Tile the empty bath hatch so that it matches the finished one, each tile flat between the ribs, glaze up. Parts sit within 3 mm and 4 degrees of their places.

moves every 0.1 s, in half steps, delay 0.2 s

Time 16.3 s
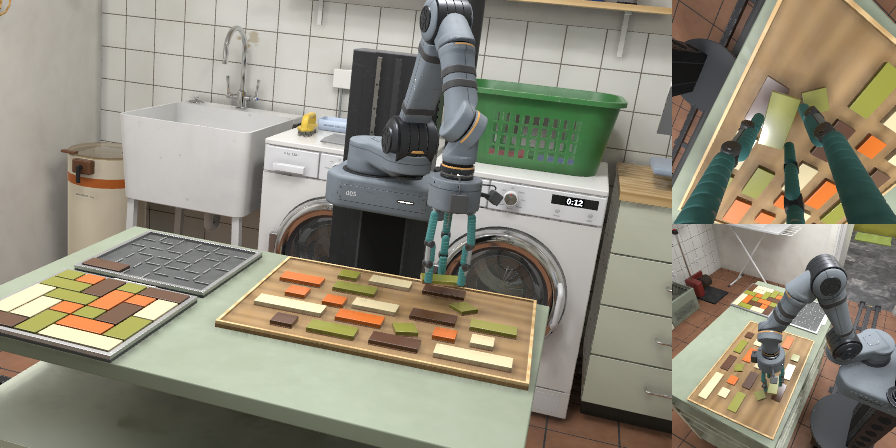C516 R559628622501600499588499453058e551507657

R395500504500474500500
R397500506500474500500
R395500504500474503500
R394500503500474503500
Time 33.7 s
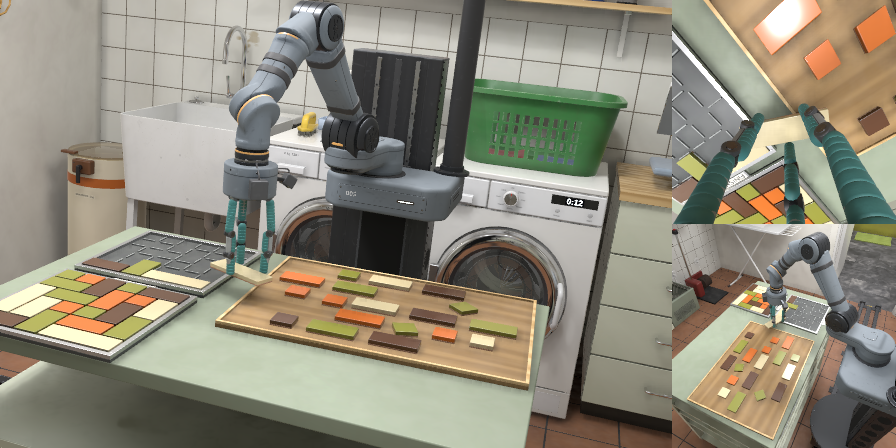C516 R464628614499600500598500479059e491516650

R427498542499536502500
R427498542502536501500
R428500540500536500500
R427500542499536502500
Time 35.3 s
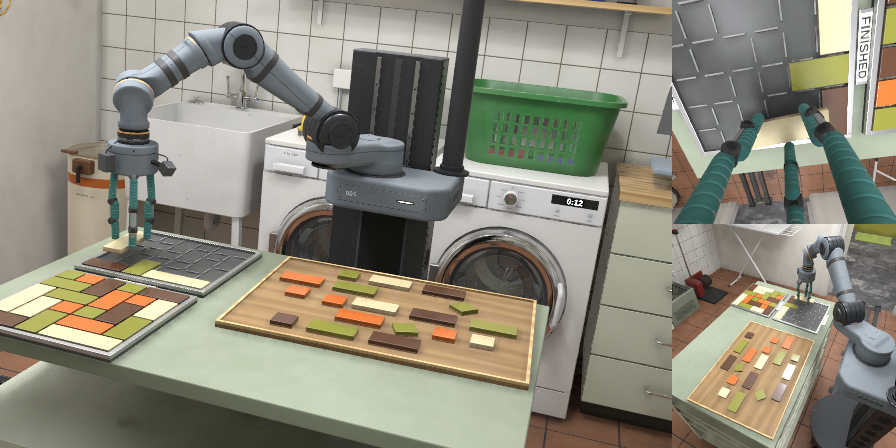C516 R402630650499600500526500403058e451530670

R493510502
hold
hold
hold
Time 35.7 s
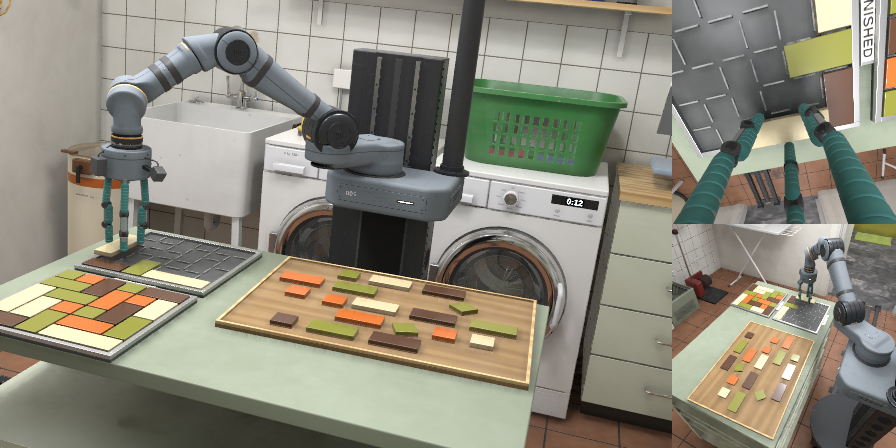C516 R399633651499600500520500402058e448533671

hold
R502508501501500498500
R503518502501500496500
R502520501
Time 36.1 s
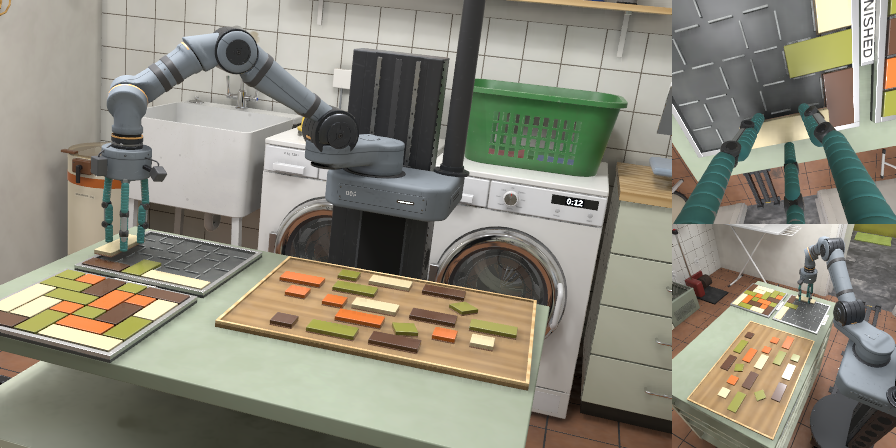C516 R399633651499600500521500402058e448533671

R499514502498500499510
R500506500
hold
R500500500
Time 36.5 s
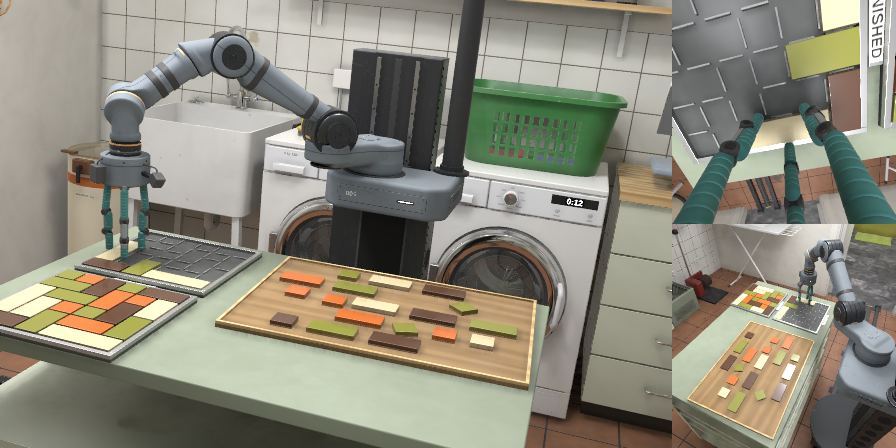C516 R399637652501600500521500402063e447535671

R500498500
R504486501
R513474500
R532470497502502501500
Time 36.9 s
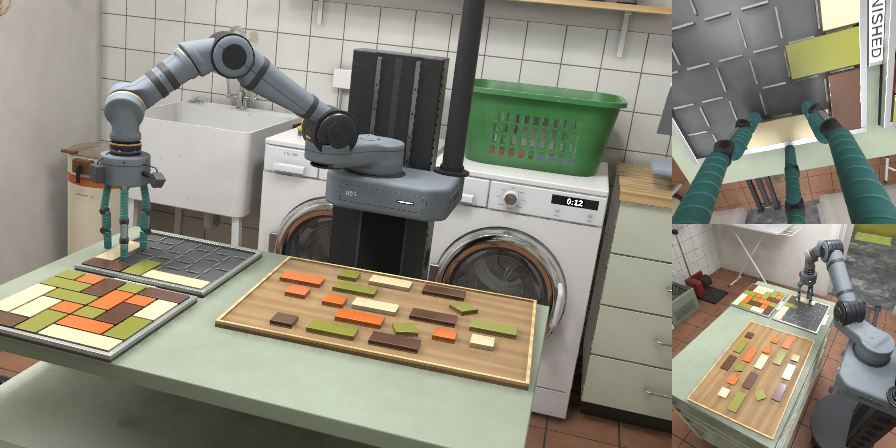C516 R400636652501600500521499402069e447534671

R555474495502506501503
R580480492500508500500
R597486492501510498500
R605490493501510498500
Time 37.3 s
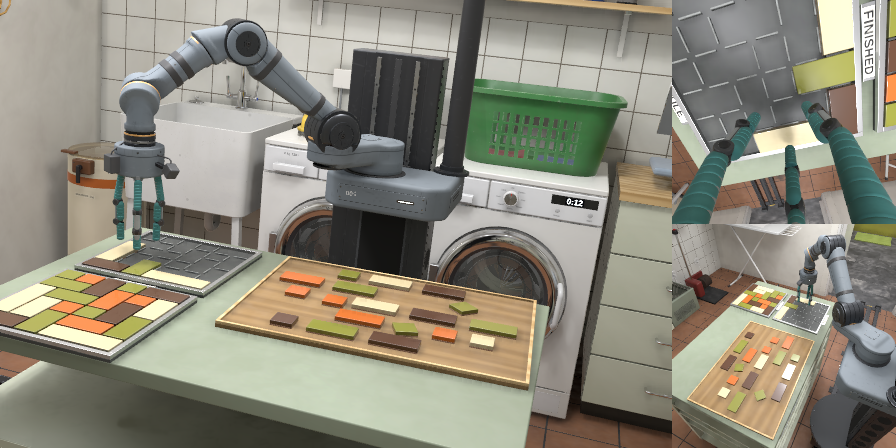C516 R411630651500600499517499401072e457525671

R605494493501510498500
R605498493501510498500
R605500493501510498500
R605500493501510498500
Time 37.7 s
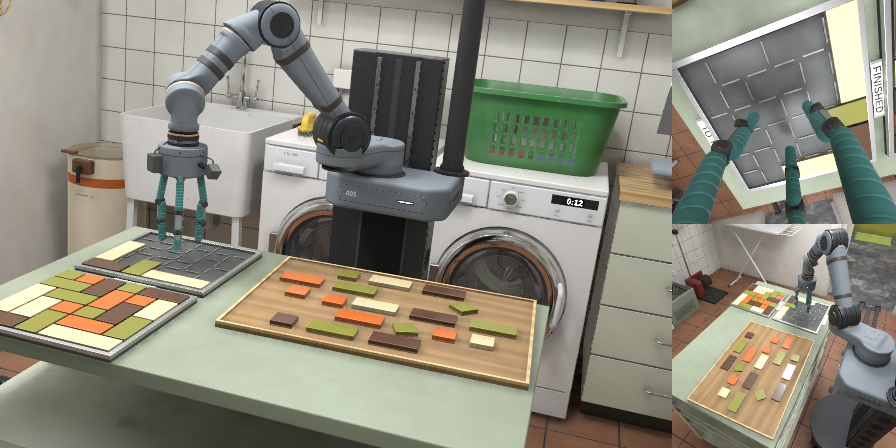C516 R431629649499600499510499401072e469517669

R605500493501510498500
R603500492501510498500
R603500492502510497500
R602500493502510497500
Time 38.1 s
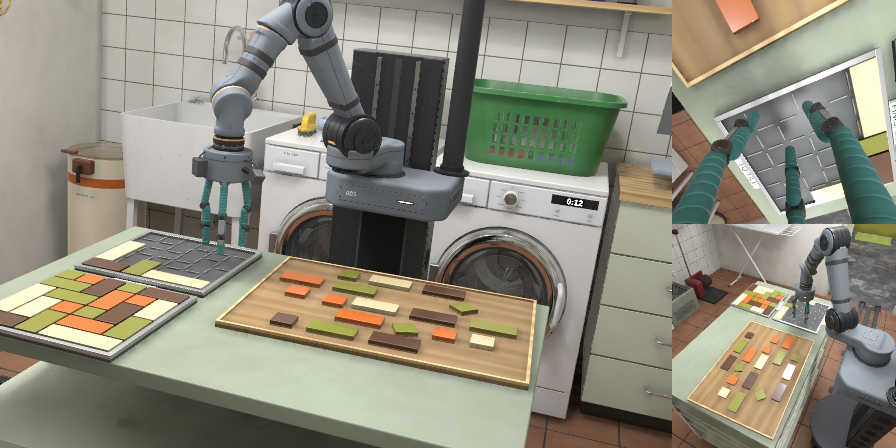C516 R454629647499600499502499400072e485511668

R602500493501510498500
R603498492501508498500
R605498493501510498500e583492494
R603500492501510498500e591496495
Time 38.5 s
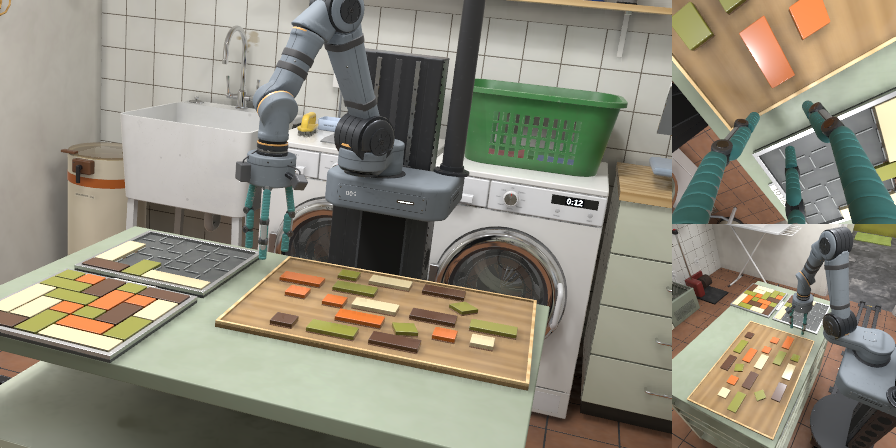C516 R477629646500600499494499400072e500507666

R605500493501510498500e590498499
R605500493500510500500e589500503
R603500492500510500500e586500506
R603502492502508501500e588504508
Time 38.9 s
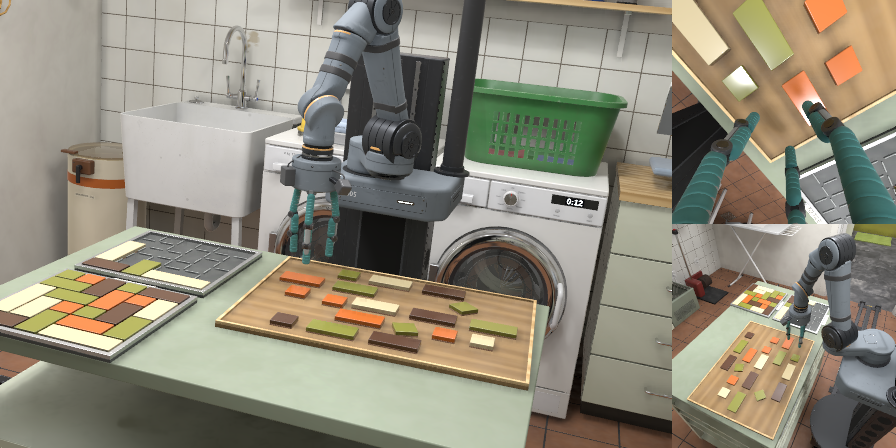C516 R502629644500600499485499401072e525505666

R605502493503508500500e583506511
R605502493501510498500e577506515
R600504492500510500500e573506517
R583506494500506500500e560508517
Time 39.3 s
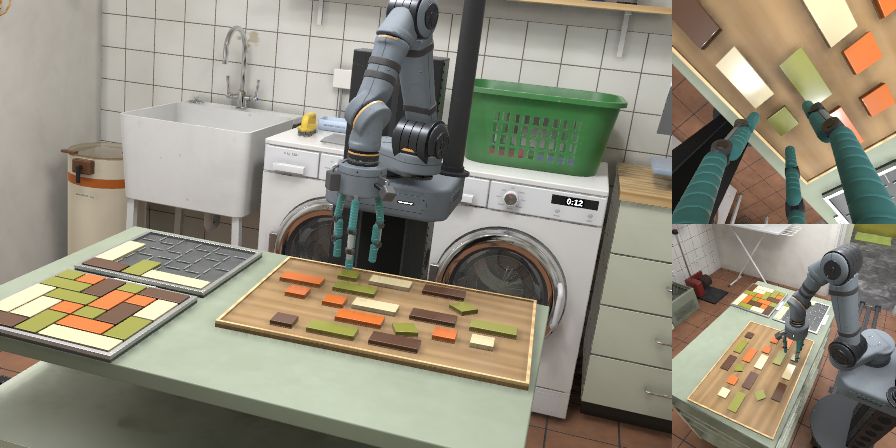C516 R523629642500600500479500402072e539506668

R563506494500504500500e544510512
R538506497500504500500e525506504
R521506499
hold
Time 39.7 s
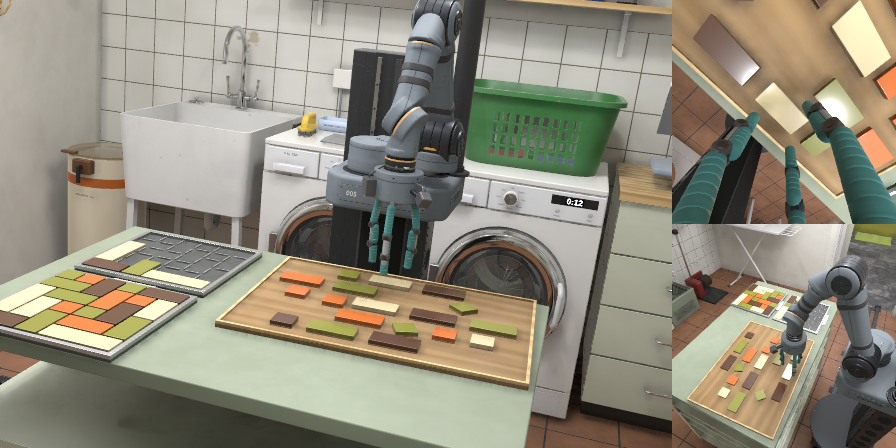C516 R539631641499600500474500403072e552508671

R504502501
hold
hold
R500510497
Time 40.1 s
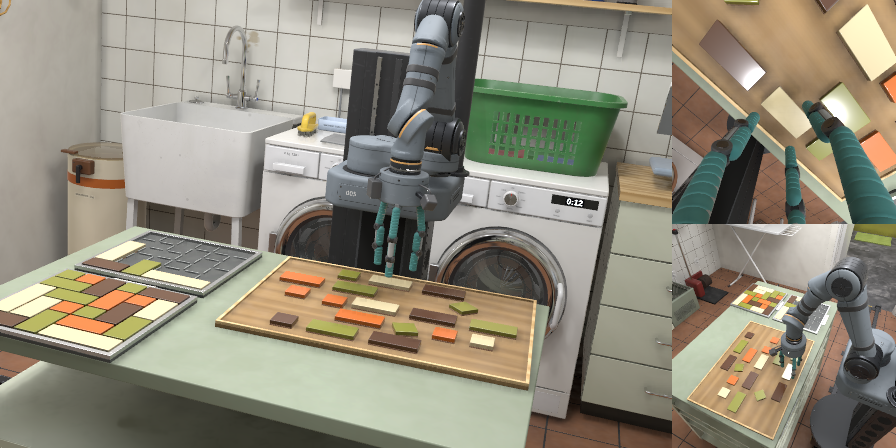C516 R541631641499600500473500404072e554509671

R500518497
R500520500
R500516500
R500512500
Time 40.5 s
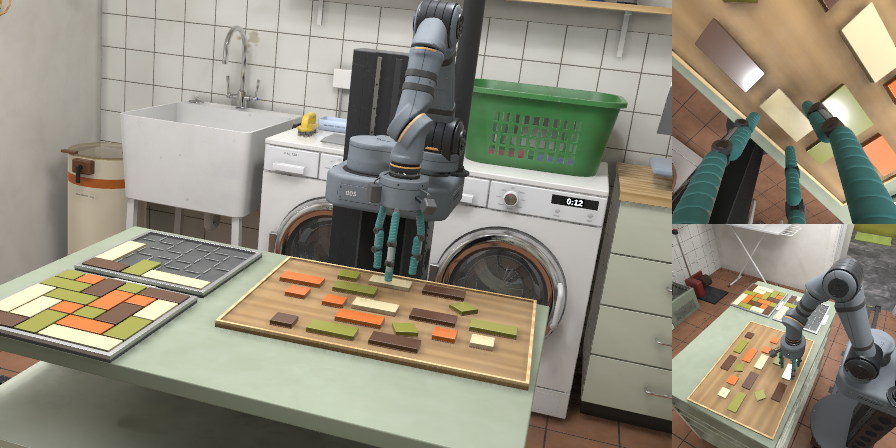C516 R541634640499600500474500404072e553510669

R500510500498500499460
R500508500498500499460
R500504500500500500460
R500502500500500500460
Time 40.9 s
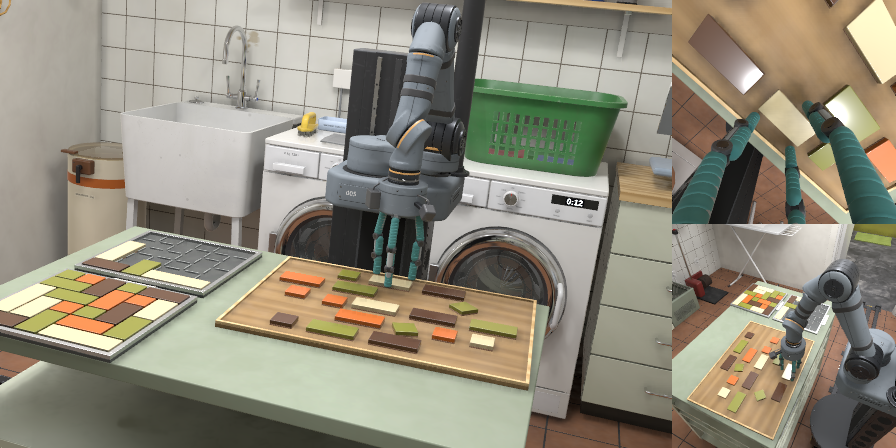C516 R541637640500600499474500404070e552511667

R500500500500500500460
R500500500500500500490
R500498500500500500490
R494484501500500500490
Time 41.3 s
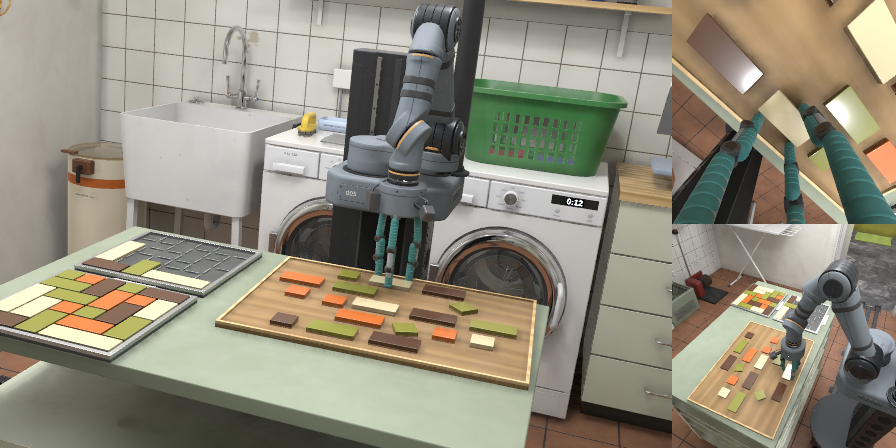C516 R541637640500600500474500404059e552511667

R487470500500496500500
R466466501500488500500
R442470500500482500500
R416478500500474500500
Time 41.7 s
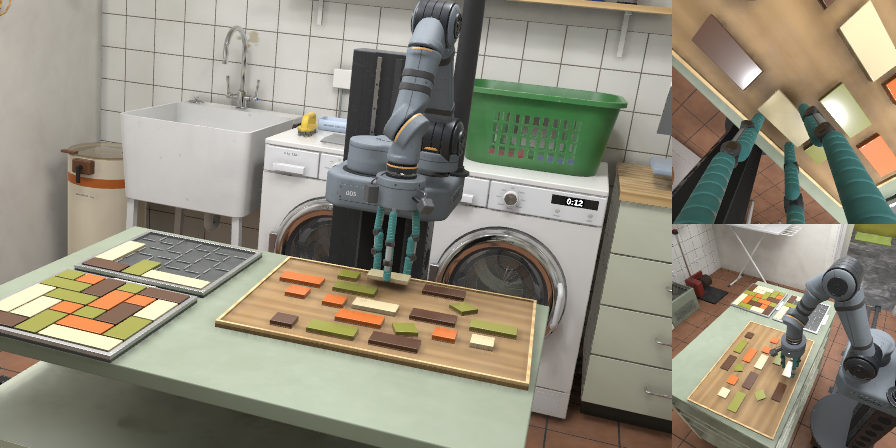C516 R537632641500600499478499402058e551509670

R398486501500468500500
R389492502500466500500
R389496502502466501500
R392498502502464501500
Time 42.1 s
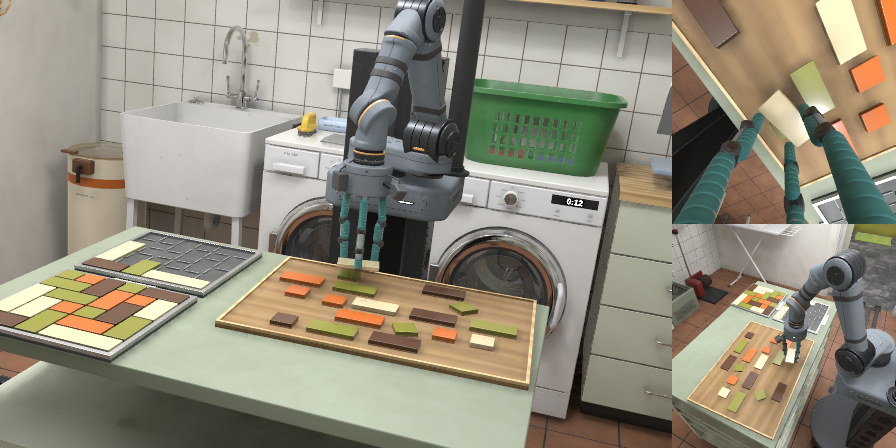C516 R519628641500600499497499400058e543508670

R392500502499464502500
R391500504499466502500
R391500504499466502500
R390500501499464502500
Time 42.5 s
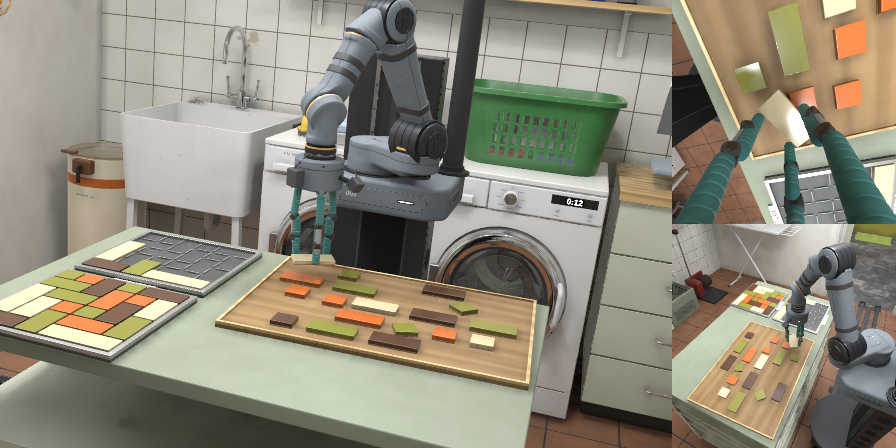C516 R495628642500600500523500403058e527509666

R390500501499464502500e426524491
R392500502499466502500e431524494
R392500505499466502500
R391500504499464502500
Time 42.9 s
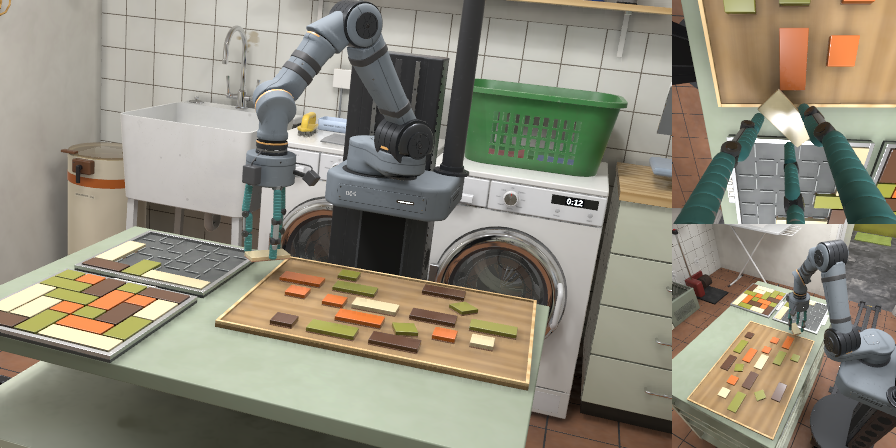C516 R468628642500600500551500414058e506515663

R390500501499466502500
R392500502499466502500
R391500504499466502500
R391502504498466503500
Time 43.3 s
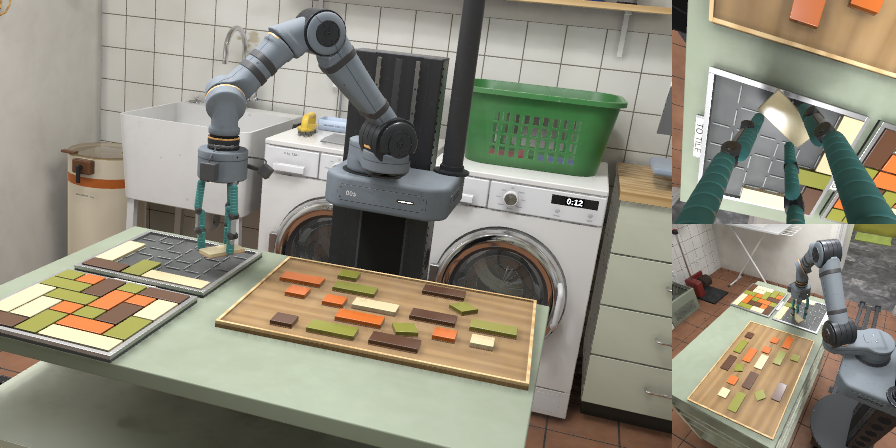C516 R447628643500600501570500428058e493519662

R389504502498464503500
R392508502499464502500
R395510502499466502500
R410514501498472503500
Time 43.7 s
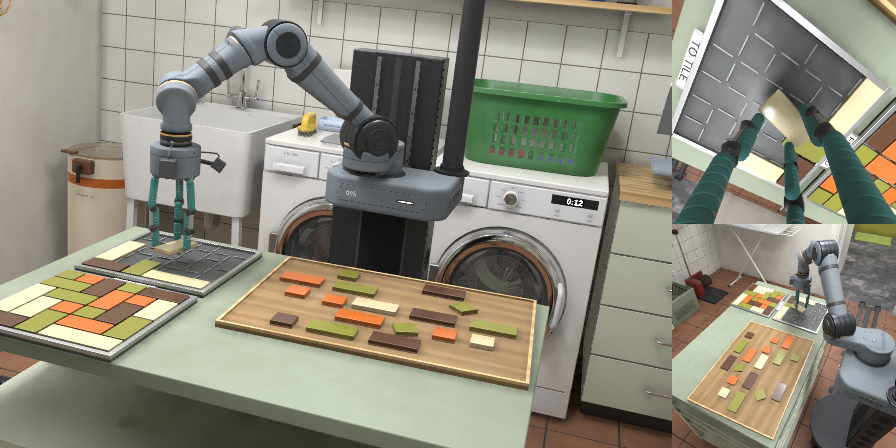C516 R423628644500600501586500450058e474526662

R433514501498480503500
R460514499498488503500
R478514498499492502500
R490510500
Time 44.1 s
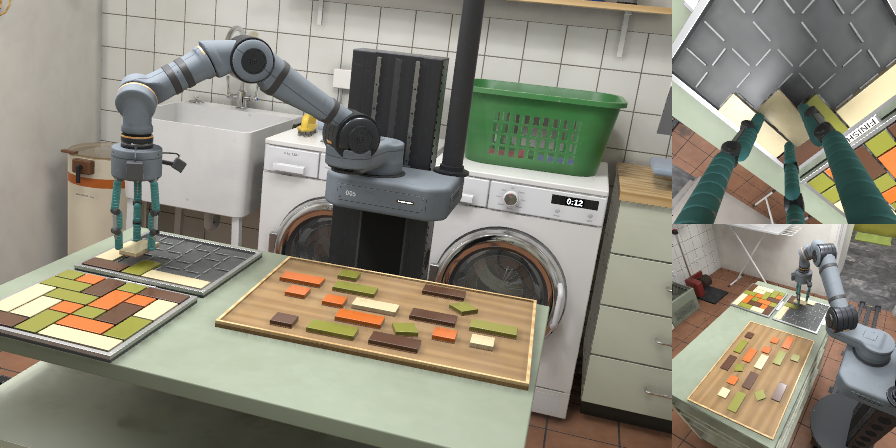C516 R405631644500600501594500467058e458536663

hold
hold
hold
hold
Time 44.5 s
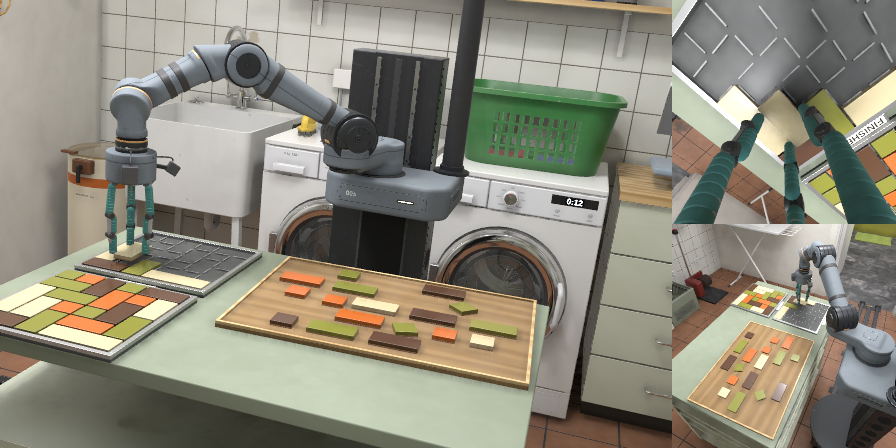C516 R403633644499600500595501469058e455538663

R502508501
R502516501
R500516500
R501510498500500500510
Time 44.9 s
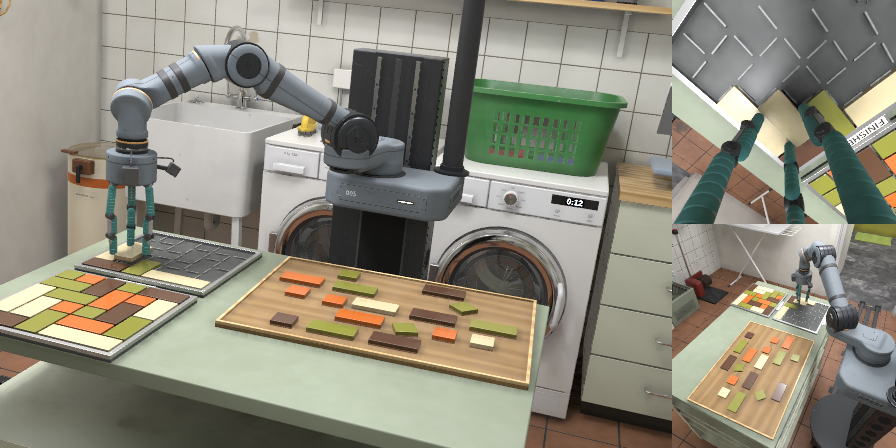C516 R404634644499600500595501469058e455538663

R501506498
hold
R500500500
R500498500
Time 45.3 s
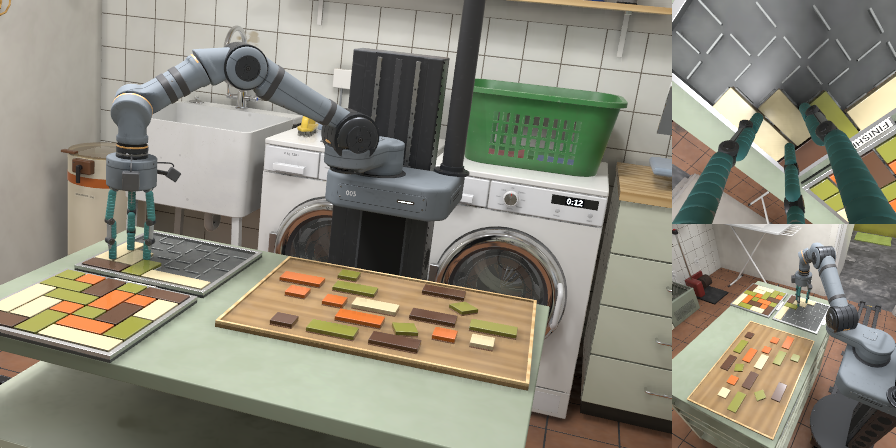C516 R404636644499600500595501469068e455539663

R504486498
R511476496500502500503
R529472485500504500500
R550476475500506500500
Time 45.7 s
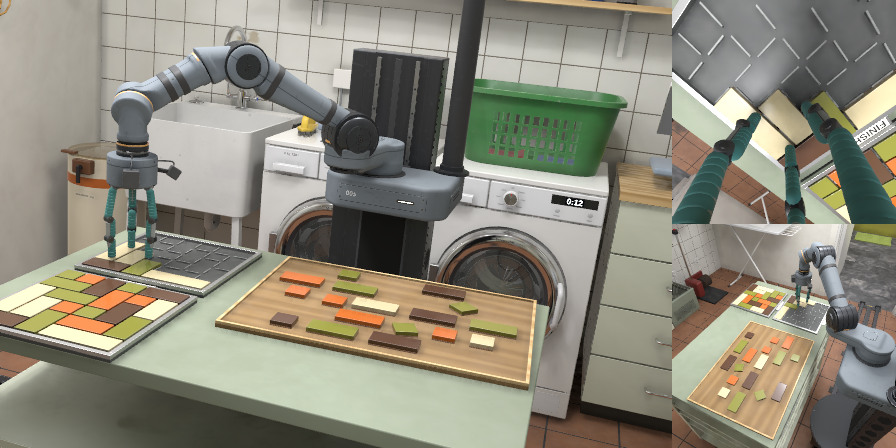C516 R405634644499600500595501469071e456538663

R574482464500508500500
R588488455501510498500e571474471
R595492453501510498500
R594496454501510498500
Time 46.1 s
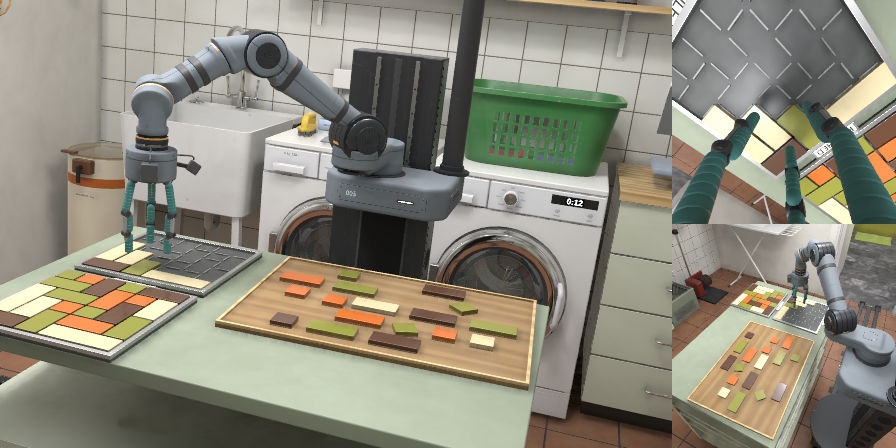C516 R417630637499600499593501464071e464532660

R593498456501512498500
R594500454501512498500
R595500453501510498500
R595500453501510498500
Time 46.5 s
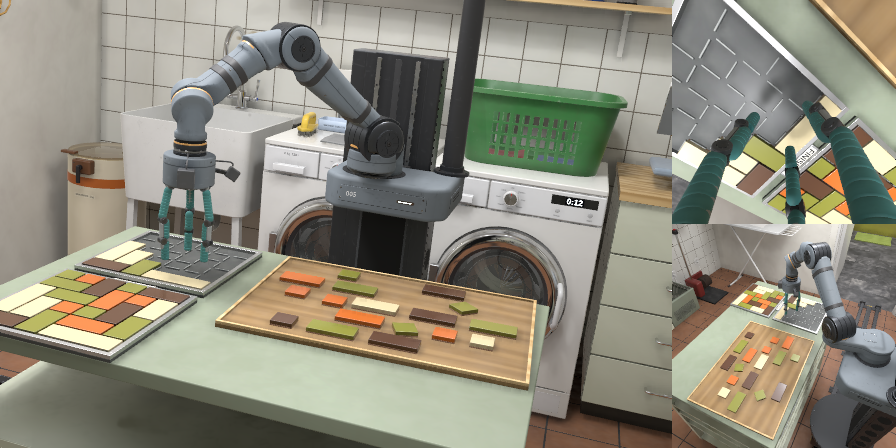C516 R438629627499600500590501456071e480527655

R595498453500510500500
R593500453500510500500
R594500454501510498500
R594500454501512498500
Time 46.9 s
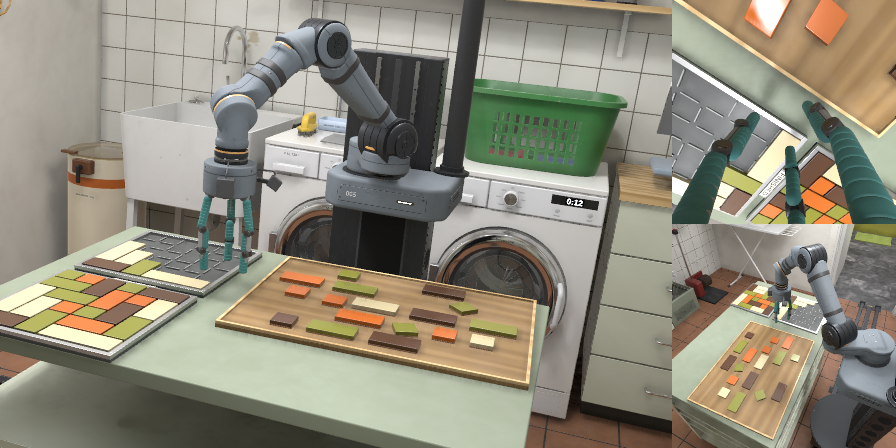C516 R459629617499600500586501449071e495523649

R594500451498512499500
R594500451498510499500
R594500454500510500500
R594500454500510500500e563506481
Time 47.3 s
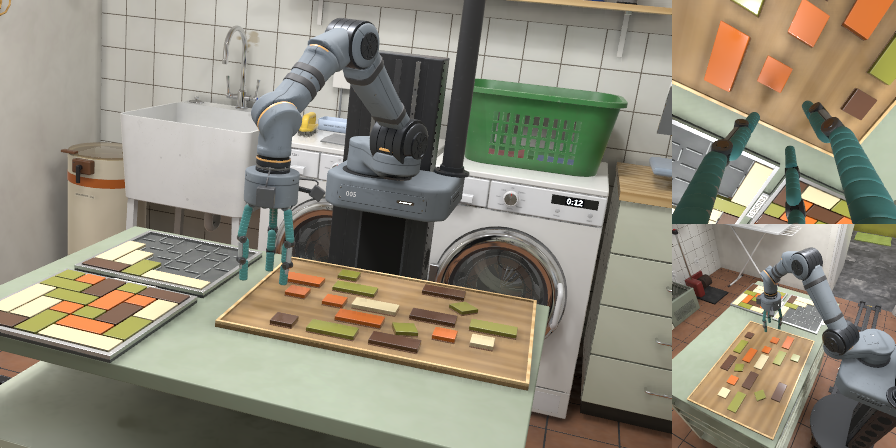C516 R479629606499600499581500442071e509522645

R595502453500510500500e561512477
R593502453500510500500e557512479
R591506455498510499500
R590508456498510499500
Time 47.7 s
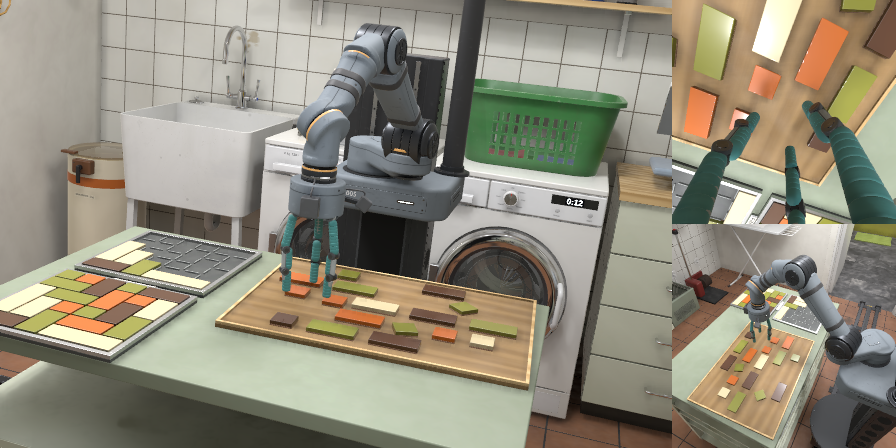C516 R500629596499600500576501435071e523523640

R578510462500508500500
R558512472500506500500
R535512481498504499500
R519510489
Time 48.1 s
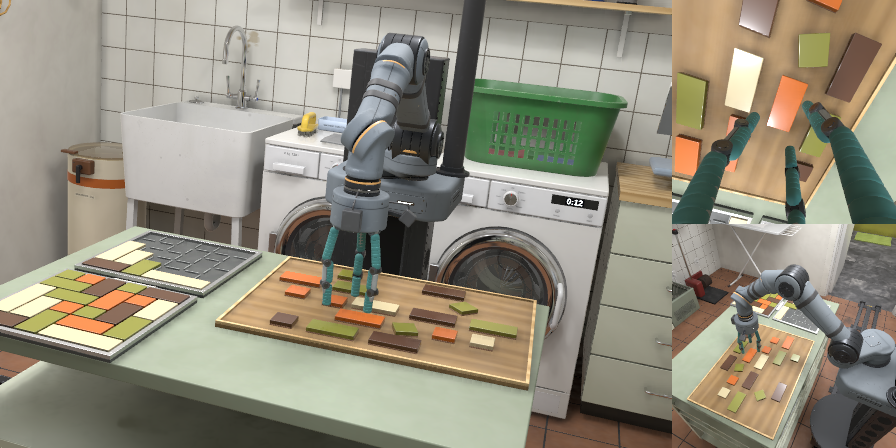C516 R520632586499600500571501430071e535527634

R508506496
hold
hold
hold
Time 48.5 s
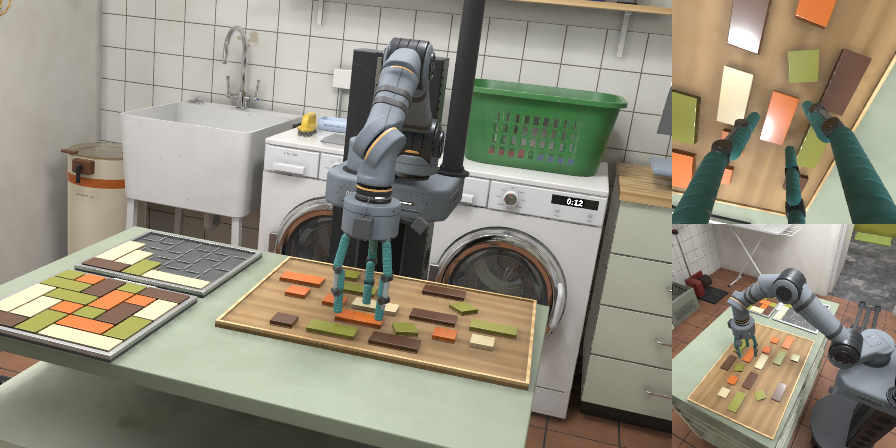C516 R522633585499600499570500429071e537528633

R497508500500502500500
R496516499
R496518499
R498512499500500500460
R500508500500500500460
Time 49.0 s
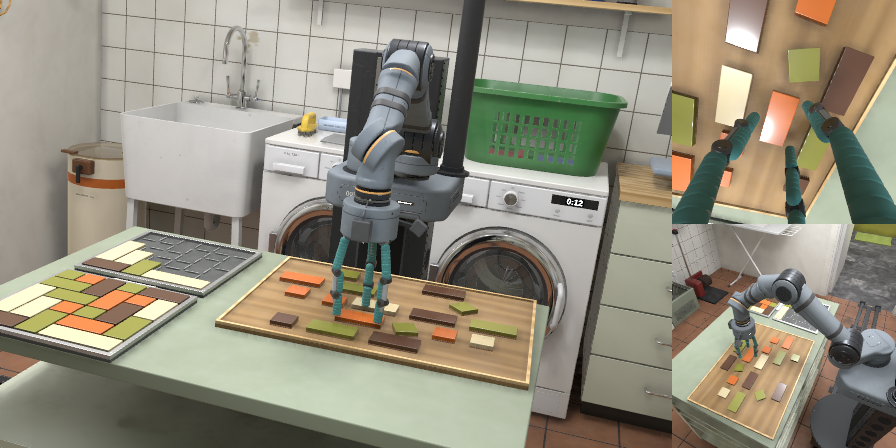C516 R522635585499600499570500429071e536530632

R500504500500500500460
R500502500500500500460
R500500500500500500490
R500500500500500500490
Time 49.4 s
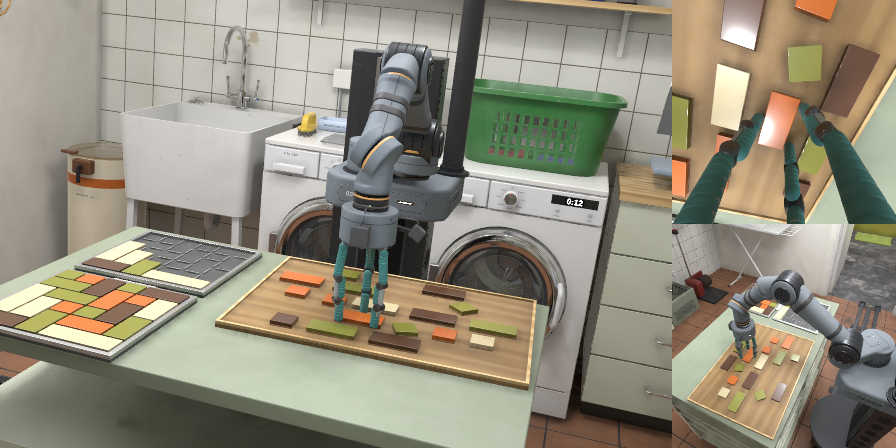C516 R522637585499600500570500429060e536530632

R500498500500500500490
R496484502
R488470506
R468466515
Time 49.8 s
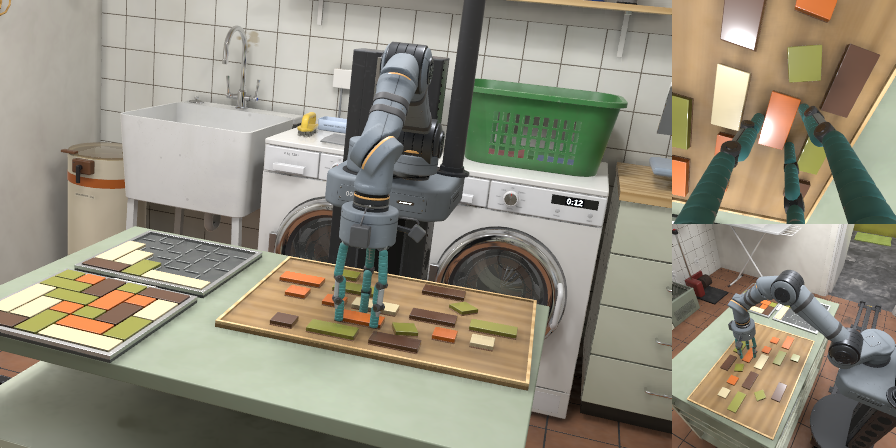C516 R522637585499600500570500429058e536530632

R448470525
R423478534
R408484543501502498500
R402490545
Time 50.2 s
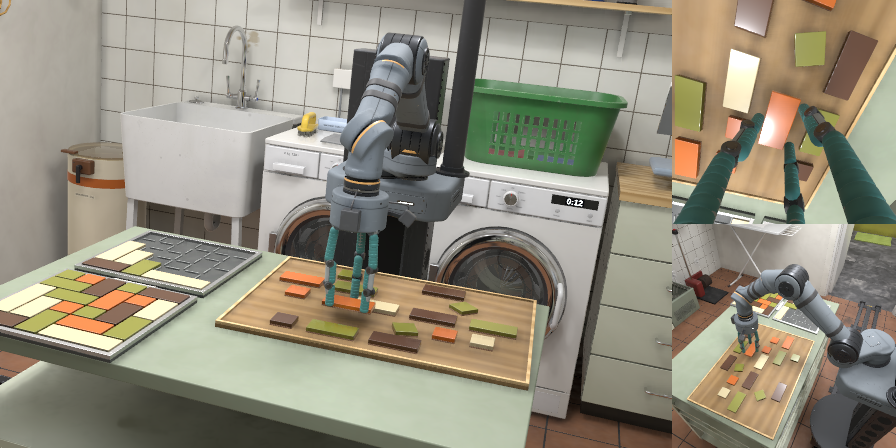C516 R513629589499600499570500429058e530525637

R402494545
R402498545502502501500
R402500545
R402500545e445508518
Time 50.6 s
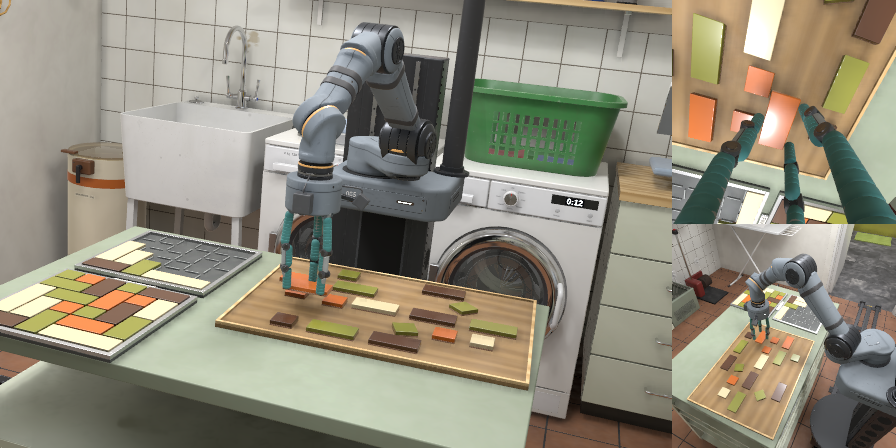C516 R494628597500600499569499428058e520523641

R400500546500502500500
R402500545
R402500545500502503500
R402502545
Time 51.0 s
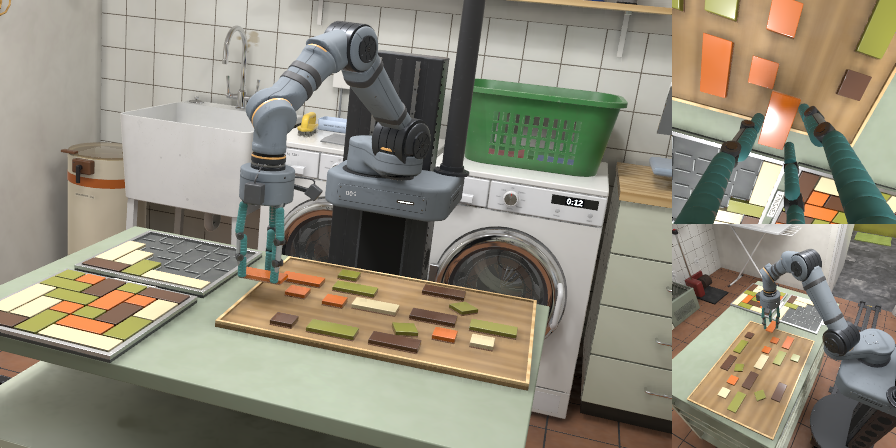C516 R470628609500600500568500427058e503524646

R402504545499502502500
R402506545
R404510545500502500500
R420514537
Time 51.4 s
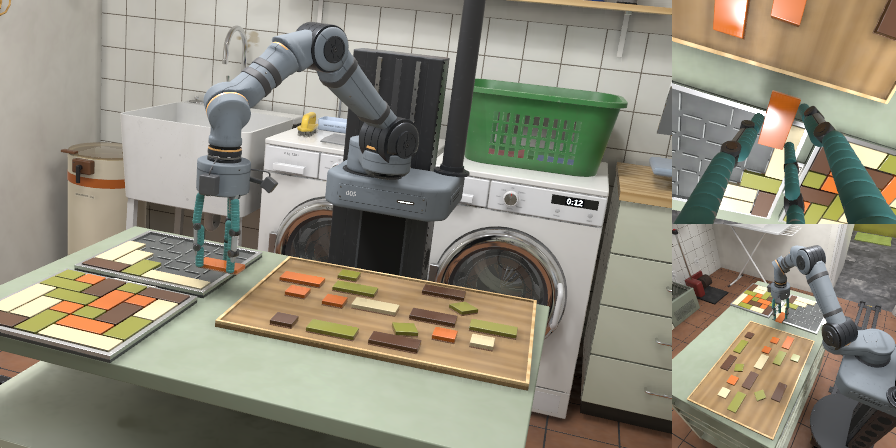C516 R451628618499600500568500426058e492526649

R441516527
R462516516
R481514508
R492508504
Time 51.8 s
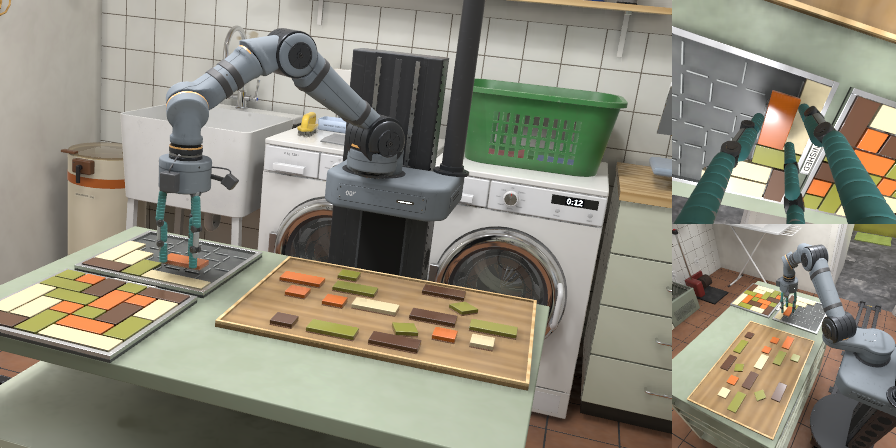C516 R433631626500600500567500426058e478530652

hold
hold
R501500498
hold
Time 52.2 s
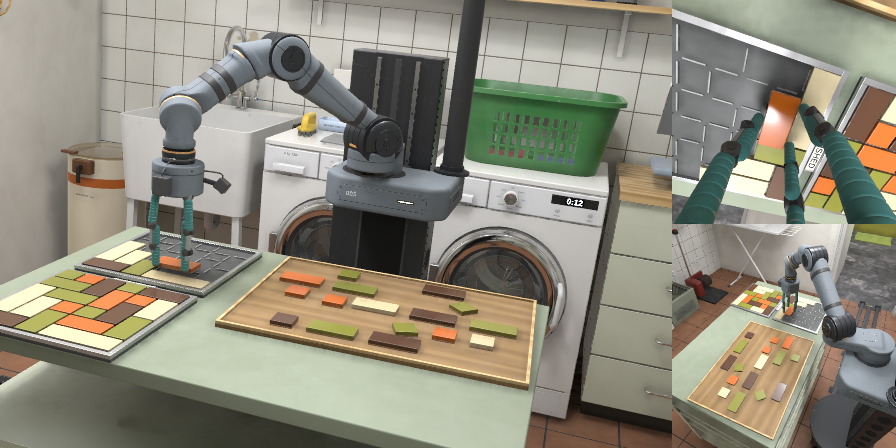C516 R430633627499600500567500426058e476532653

hold
R500508500
R499516502
R499516502
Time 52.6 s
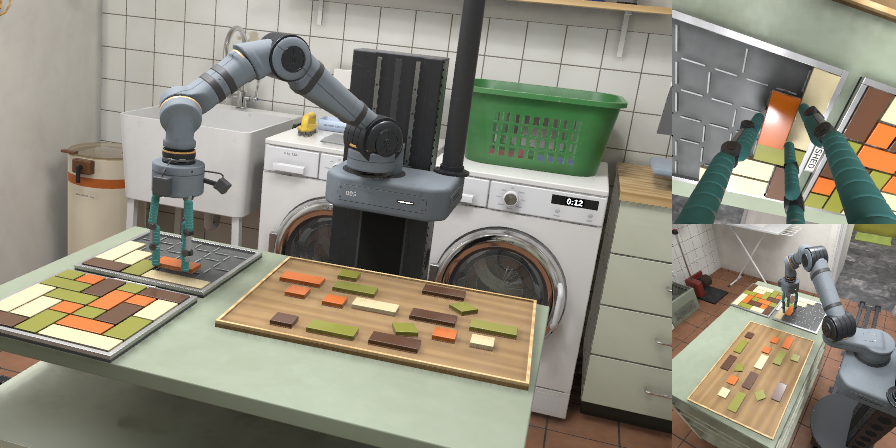C516 R430634627499600500567501426058e476532653

R500510500500500500510
R500506500
R500502500
hold
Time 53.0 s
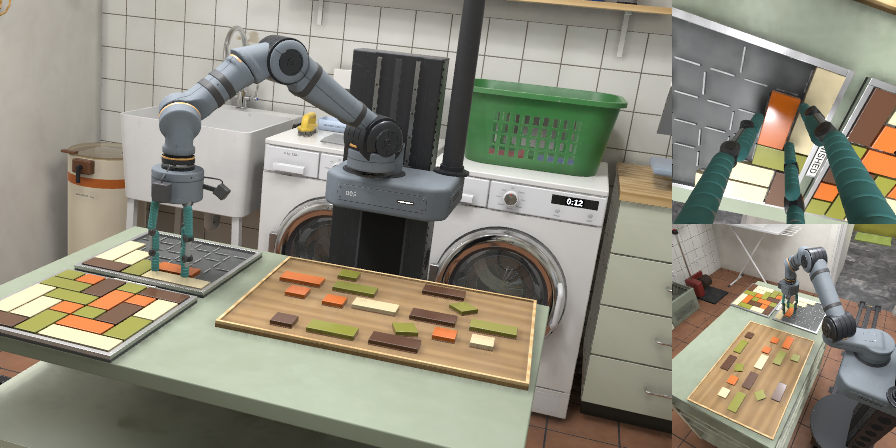C516 R430636627499600500567501426065e475534652

R501498498
R504486498
R512476497
R533474493
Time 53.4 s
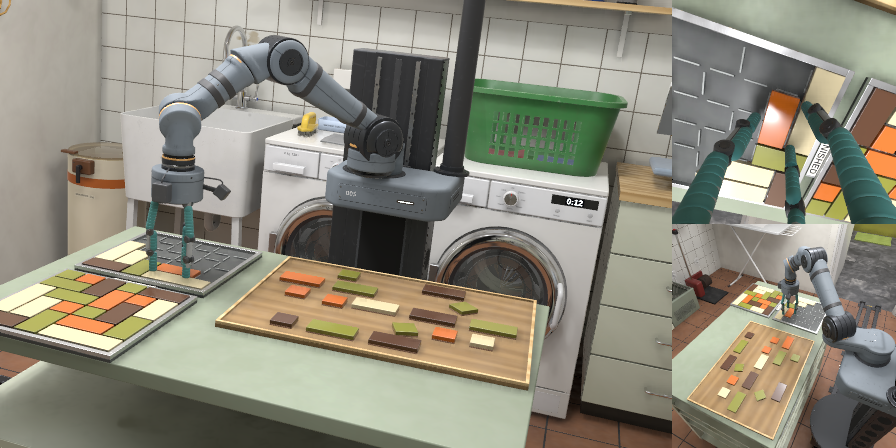C516 R430635627499600500567500426069e476533652

R557476486501500498503
R580482479
R597488474
R605492473
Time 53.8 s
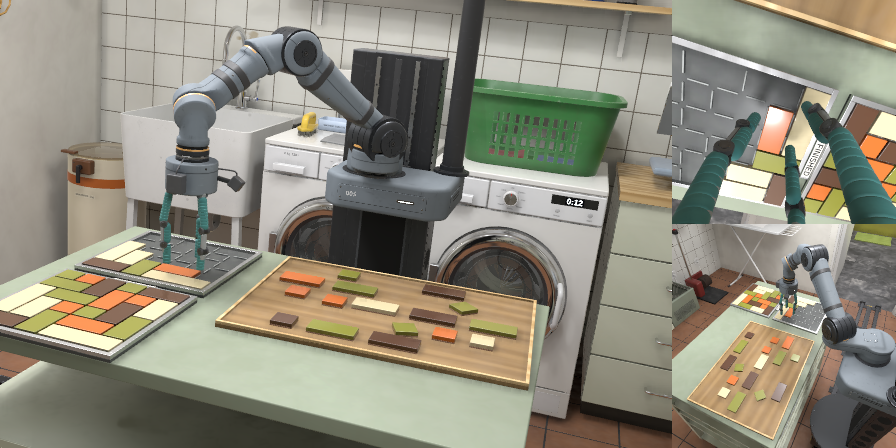C516 R439631625500600500567500426071e481529652

R605494473
R602498473500498500500e576486491
R605500473e576490491
R605500473
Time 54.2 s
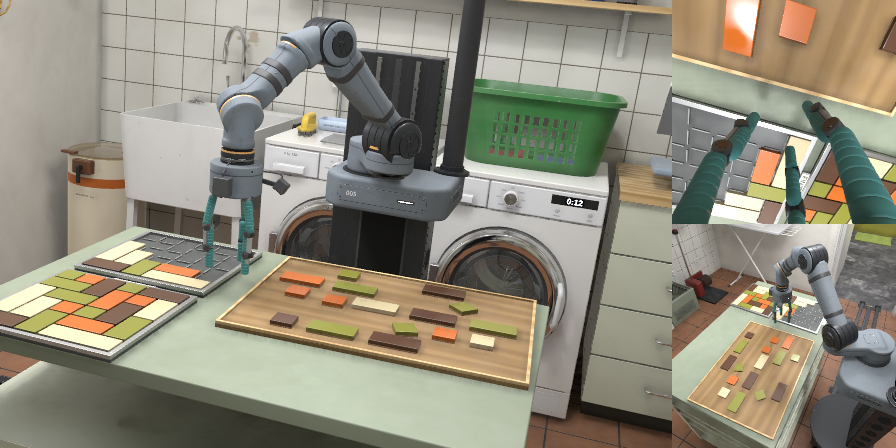C516 R465629618499600500568500426072e502522650

R603500472
R602500473
R605500473501498498500
R605500473
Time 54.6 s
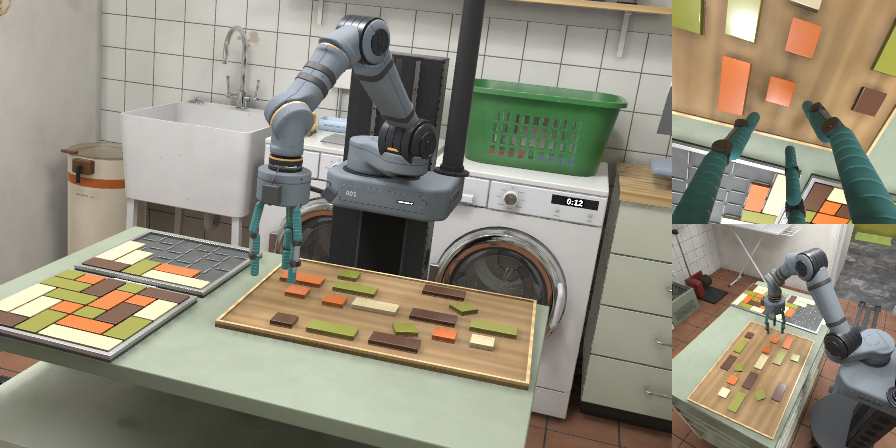C516 R485629612499600499568500426072e514520648

R605500473
R605500473
R605500473
R605500473
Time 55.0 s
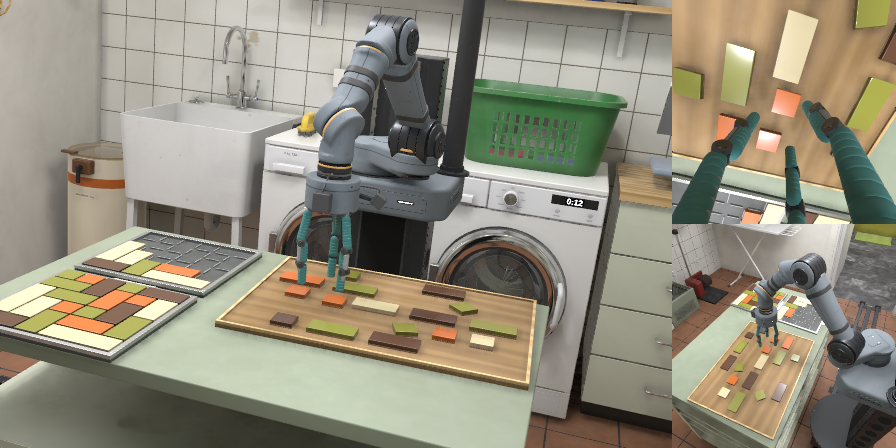C516 R508629606499600500568500427072e528519647

R603500472500498500500
R603500472
R605500473
R605500473
